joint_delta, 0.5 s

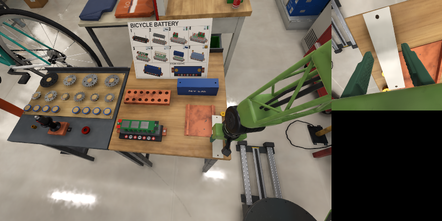R joints 5 31 135 33 9 12, 637 -28 35, 12 8 -99, 75 65 14, 55. Torso joints 560. Camera 595 225 727, 41 -25 -88, -69 -71 -12

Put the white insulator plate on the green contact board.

R500524506634476370483
